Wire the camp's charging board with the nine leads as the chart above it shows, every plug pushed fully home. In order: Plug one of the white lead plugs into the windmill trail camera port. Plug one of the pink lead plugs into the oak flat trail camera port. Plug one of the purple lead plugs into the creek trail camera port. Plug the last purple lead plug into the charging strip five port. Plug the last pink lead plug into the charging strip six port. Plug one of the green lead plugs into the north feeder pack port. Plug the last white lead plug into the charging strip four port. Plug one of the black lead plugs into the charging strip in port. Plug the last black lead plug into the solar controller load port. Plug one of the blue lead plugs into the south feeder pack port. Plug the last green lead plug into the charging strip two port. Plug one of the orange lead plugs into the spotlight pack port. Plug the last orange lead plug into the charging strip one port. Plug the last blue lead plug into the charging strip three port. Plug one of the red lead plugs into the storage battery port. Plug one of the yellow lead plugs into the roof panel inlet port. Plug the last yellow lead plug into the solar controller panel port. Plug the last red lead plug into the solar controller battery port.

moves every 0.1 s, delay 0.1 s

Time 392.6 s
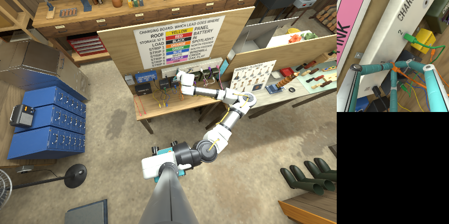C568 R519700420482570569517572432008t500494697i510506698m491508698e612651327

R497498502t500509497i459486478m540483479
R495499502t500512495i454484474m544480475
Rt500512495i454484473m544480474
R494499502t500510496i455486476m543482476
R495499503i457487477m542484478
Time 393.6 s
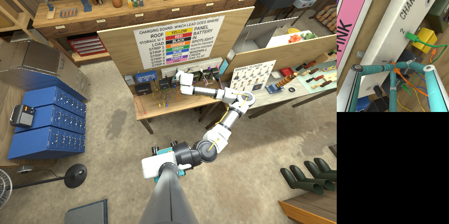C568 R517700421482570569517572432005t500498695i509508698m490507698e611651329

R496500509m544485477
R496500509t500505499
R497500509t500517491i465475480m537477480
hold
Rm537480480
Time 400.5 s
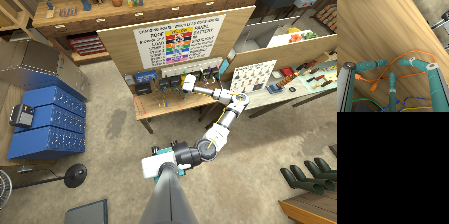C568 R539754395497600505411500455030t500479699i519511700m481510700e606659332

R499511499496512498500
R500509499
hold
R499503498t500502500i497498500m504498500
R499501499500500500500t500505500i495497500m506497500
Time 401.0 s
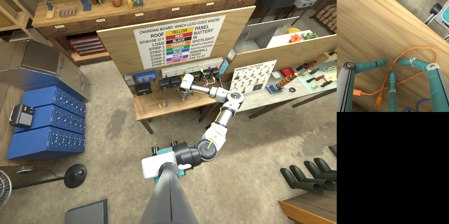C568 R539759395500600500405500469030t500479699i519511700m481510700e604661334

hold
Rt500504500i495497500m505497500
Rt500504500i495497500m505497500
Rt500504500m505497500
Rt500504500i495497500m505497500
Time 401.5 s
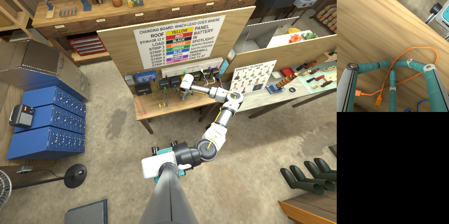C568 R539759395500600500405500469016t500485699i512507700m488507700e604661334

Rt500504500i495497500m505497500
Rt500504500m505497500
Rt500504500i495497500m505497500
Rt500504500i495497500m505497500
R500500498t500505500m506497500
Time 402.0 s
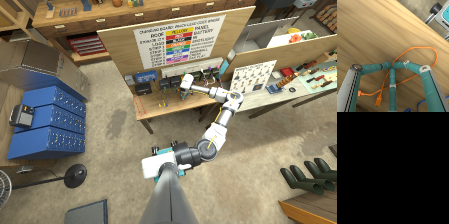C568 R539759395500600500405500469002t500491699i505503700m494503700e604661334

Rt500505500i494497499m506497499
Rt500506500m507496499
Rt500507499
Rt500508499
Rt500508497i492495496m508495496
Rt500510496i488492495m512493495
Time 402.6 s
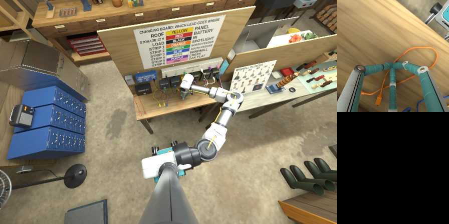C568 R539758396500600500405500469000t500494702i504503701m495503702e604661334

R500501498
R501498497t500510496
R502495494500498500500
R506491490500496500500
R511487486500494500500
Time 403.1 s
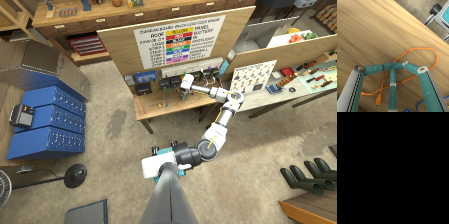C568 R540758394500600500405500468000t500495700i504503701m495503701e604661333

R517487480500492500500
R521490475500491500500
R525495472500489500500e526493476
R526500471500489500500t500503499i498498498m504498498
R523504474500489500500
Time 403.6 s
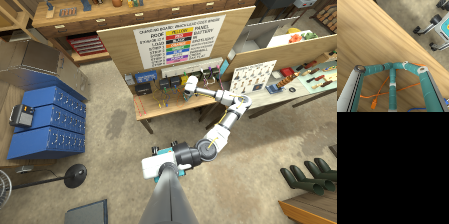C568 R549755385500600500411500455000t500495700i504503701m495503701e614659325

R519506477500491500500t500504499i497497498
R514506482500493500500t500505498i495496497m506496497
R509505487500495500500i494496497
Rt500501498i498498498m502499498
Rt500493499i506502499m495503499
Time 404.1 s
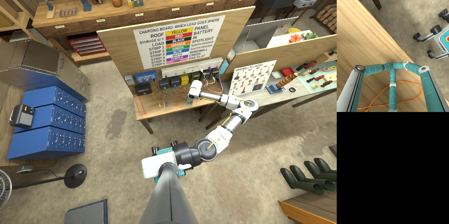C568 R554758379499600500415500447000t500495700i505504700m495503701e619659319

Rt500488499i511505499m490506499
R500499499t500489500
Rm493504500
Ri502502500
Rt500499500i501501500
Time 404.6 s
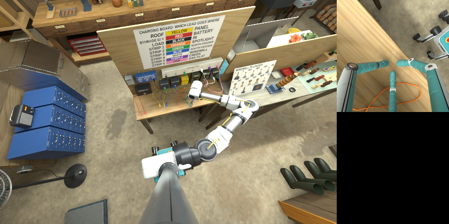C568 R554758379499600500415500447024t500482699i516509699m484509700e620659319

hold
R499496498
R499492498
R499488499
R499486499
R499486499
R500488499
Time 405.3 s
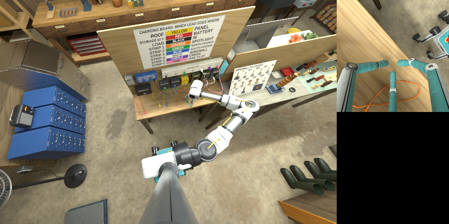C568 R554755379499600500415500447024t500481699i516509699m484509700e620658318

R500491499
hold
hold
hold
hold
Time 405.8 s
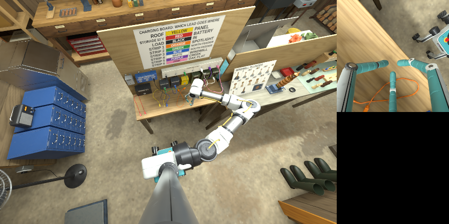C568 R555752379499600500415500447024t500481699i516509699m484509700e620657318

R496498501502494501500t500502499i498498499m503498499
R493497505505487502500t500505499i493496498m508495498
R489496511510474504500t500501500i498499500m502499500
R484494518515463505500t500504499i495497498m505497498
R480493524521452504500t500498501i503502501m497502501
R476494529526445503500t500499501e508501489
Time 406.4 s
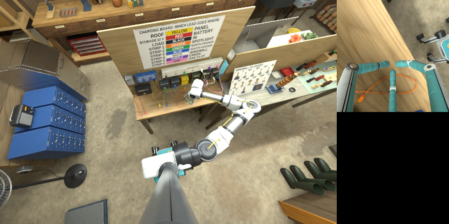C568 R551751384494599510434503425013t500486698i511506698m489506698e622658316

R474497532530443500500
R473500533532445498500
R473505533533449496500
R474509532533454494500m499500500
R476511530531460493500
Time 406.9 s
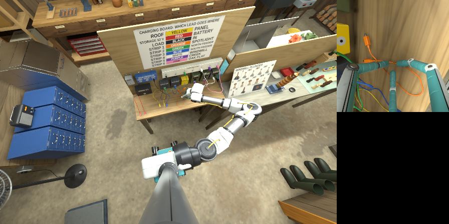C568 R541751398478591536495535407020t500484700i514508699m486508699e623660314

R478511526528466493500
R483509519523474494500
R488506513517482495500
R493503507511490497500
hold
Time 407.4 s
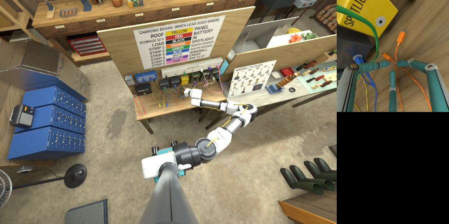C568 R532754409466578553538563432020t500484700i514508699m486508699e622665315

hold
hold
hold
hold
R496501506500498500500
R493503514499497501500
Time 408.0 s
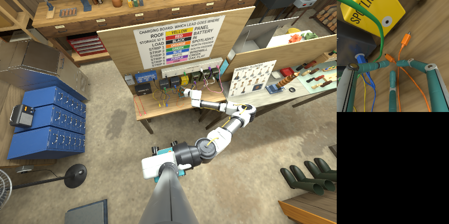C568 R531755411465575556541566437020t500484700i514508699m486508699e622667315

R490505519
R490506520
R492506515
R495507509
hold
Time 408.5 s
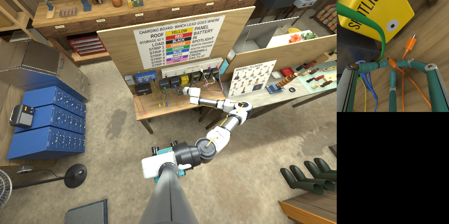C568 R528757417462576554542566437020t500484700i514508699m486508699e617667320

R498503501
Ri501501501
hold
hold
Rt500503500i500501501m502499500
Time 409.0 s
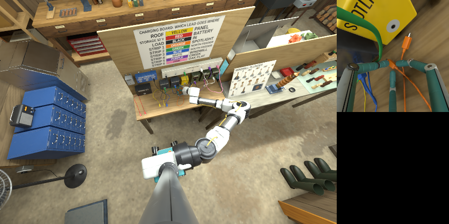C568 R528758418463575554542566437019t500484700i513507699m486508699e616668321

Rt500503499i499500500m503499499
Rt500509497i491496497m510494496
R499500499t500515494i482491493m518490492
Rt500500501i501502501m499501501
Rt500498501i501501501m499501501
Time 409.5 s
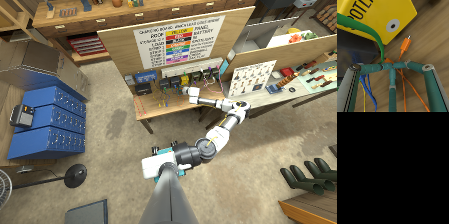C568 R528759418463575554542566437001t500494696i507503696m494502696e616668321

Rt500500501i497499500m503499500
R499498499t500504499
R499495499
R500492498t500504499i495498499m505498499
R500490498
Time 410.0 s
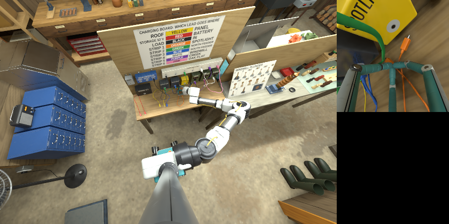C568 R528758418463575554542566437001t500493698i506503697m494503697e616668321

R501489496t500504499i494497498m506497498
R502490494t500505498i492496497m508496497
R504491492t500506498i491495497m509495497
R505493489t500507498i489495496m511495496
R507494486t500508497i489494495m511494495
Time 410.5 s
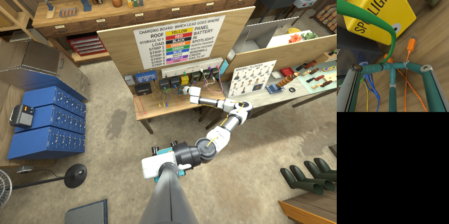C568 R529755417463575554542566437000t500494697i505502697m495502697e618666319

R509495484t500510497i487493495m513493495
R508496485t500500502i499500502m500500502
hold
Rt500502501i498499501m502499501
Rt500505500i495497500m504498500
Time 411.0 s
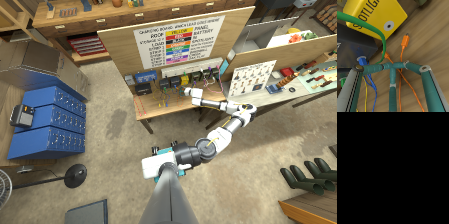C568 R532753412463575554542566437000t500494700i506503700m494503700e622665315

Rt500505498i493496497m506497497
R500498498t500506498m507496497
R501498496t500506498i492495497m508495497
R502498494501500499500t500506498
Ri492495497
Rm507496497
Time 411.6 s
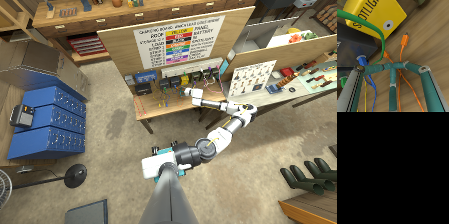C568 R532753411463575554542566438000t500495700i505503700m495503700e622665314

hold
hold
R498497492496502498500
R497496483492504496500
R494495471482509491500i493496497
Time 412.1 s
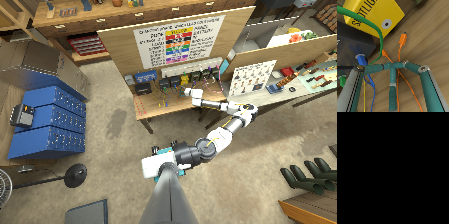C568 R533753409465578553542563435000t500495700i505503700m495503700e622664314

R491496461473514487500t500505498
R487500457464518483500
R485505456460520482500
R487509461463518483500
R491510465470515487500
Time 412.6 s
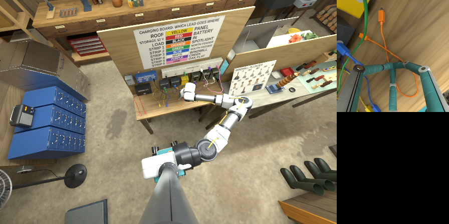C568 R531756394488596524534526410000t500495700i505503700m495503700e614660325

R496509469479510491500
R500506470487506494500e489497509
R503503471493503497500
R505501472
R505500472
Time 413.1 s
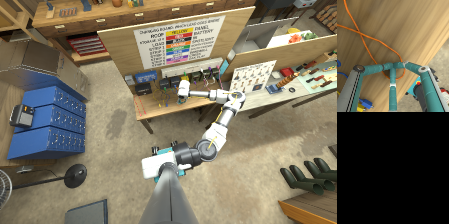C568 R531759380499600501525501403000t500495700i505503700m495503700e605658333

R506500472m507497497
R506499472
R506499472t500508497i489494496m510494496
R506499472t500515494i481489491m519489491
R506499473t500521491i474485486m526485487
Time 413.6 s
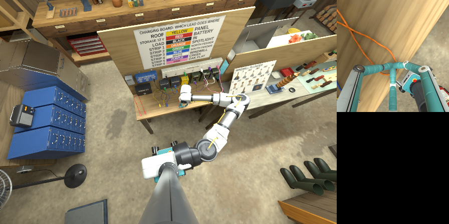C568 R534759370499600500524500403000t500495700i504503700m495503700e611659329

R505499472i474485486
R505500473
R505501473
R506503473
R505504475
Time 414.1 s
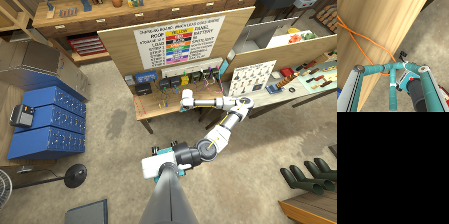C568 R536760359500600500524500403000t500496699i504503700m496503700e616659324

R505505476
R504504480m525485487
R503503484
R501499492
R499495498e503494498
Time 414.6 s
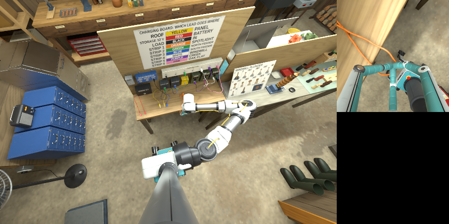C568 R538762351499600500524500403000t500496699i504503700m496503700e619661319

R498488504501500500500
R497481507
R497475507502500500500
R497473507502500500500
R497476505502500501500
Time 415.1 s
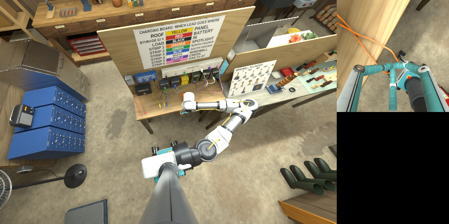C568 R538755354499600502524502403000t500496699i504503700m496503700e619657319

R498482503t500517493i478487489m521488489
R499489501501500500500t500508497i489494495m510494495
R499494500t500504499i494497498m506497498
Rm506497498
Rt500504498i494497497
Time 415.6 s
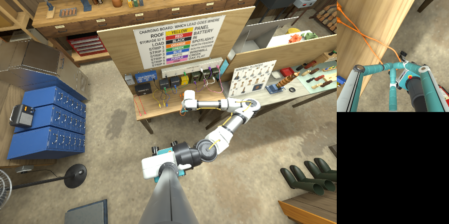C568 R537750355499600503524503403000t500495700i505503700m495503700e620656319

R499498499m506497497
hold
R499498500
R498498504503500501500t500500499i498499498m502499498
R497497510505500501500t500492500i505503499m495503499
R496496521510501502500t500488500i510506500m490506500
R494495531514501503500t500489501
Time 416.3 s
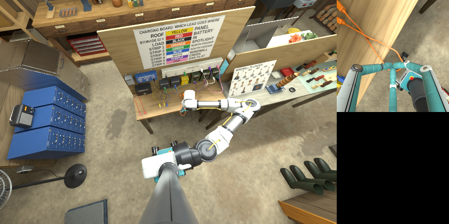C568 R537750358498600506524506403005t500491699i507505699m493505699e620656319

R493495541519501504500
R492495547522501505500t500499500i502501500
R491497548522501505500
R491500546522501505500m500499500
R492503543520501505500i500499500e500509499
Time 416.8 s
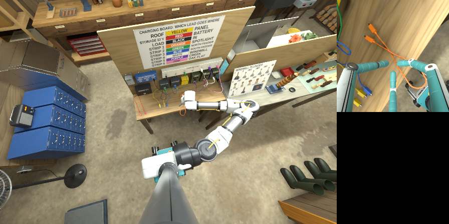C568 R534748377493595531521532408022t500483699i515509700m485509699e620658318

R492505540519501504500t500501500m501499500
R493505535517501504500
R493505531515500504500
R495504523512500503500
R497502516509500502500
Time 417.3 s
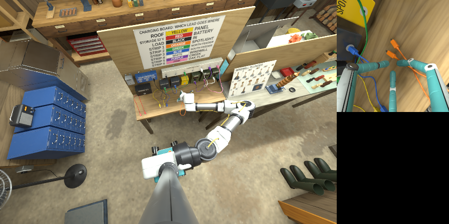C568 R531750393489584552518554418021t500484699i515509700m486508699e619663319

R498501509
hold
hold
hold
hold
R501503504501499500500t500501500i497498499m503498499
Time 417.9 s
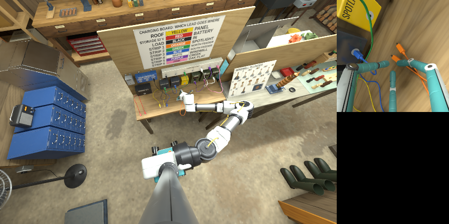C568 R530750397488581557517559421021t500484699i515509700m486508699e618665320

R503508508t500506498i491495497m508495497
R505512512501498500500t500501500i497498499m503499499
R505513513500497500500t500499501i502501501m497502501
R503514509m495503502
R501515504
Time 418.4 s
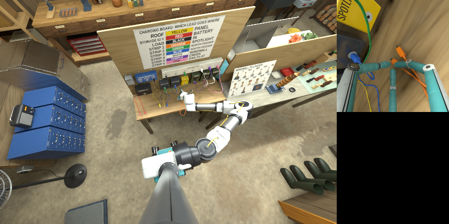C568 R532754401486581557519559422016t500485699i512507699m488507699e618666320

R500512500
R499508499
hold
hold
Ri501501500
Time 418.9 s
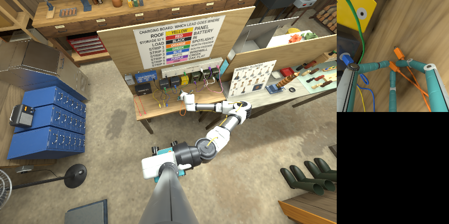C568 R532758402486581557520559422018t500484700i513507699m487507699e617667320

Rt500501500i499500500m501500500
Rt500506498i493497498m507497498
Rt500513495i485492494m515492494
Rt500518493i477487490m523488490
Rt500516494i477488490m523488490
hold
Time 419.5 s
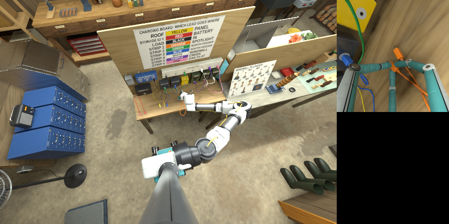C568 R532758402486581557520559422007t500492697i510504698m490504698e617667321

R500499499
R500497499500500500500
R500495499
R499492498
R499489498
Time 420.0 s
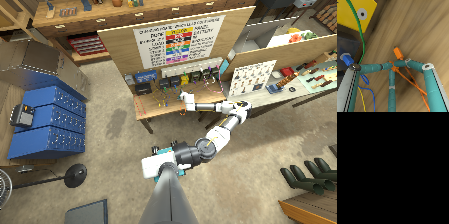C568 R532758402486581557520559422006t500494696i510504698m490504698e618667320

R499488499
R499490499
R499492499
R499494499
R499495499
